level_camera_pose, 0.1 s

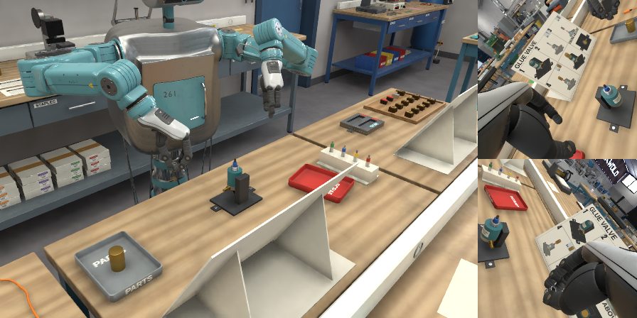R -133 454 796, 1 100 1, 98 -1 -20, 4, tips 15 35 124, 24 53 126, 6 54 125. L 100 423 1065, 0 100 1, -21 -1 98, 19, tips 15 -23 124, 16 -70 125, 6 -43 75. Base. Camera 660, 2 48 88, 100 -3 0
R467614449501600501598499480004t500500500i500500500m500500500 L525606516500600501479499598019t500500500i500500500m500500500 B500500500

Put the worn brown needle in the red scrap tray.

R464613445500600500599500483000t501504499i499498499m500498499 L516611505500600500488500599018m499500500
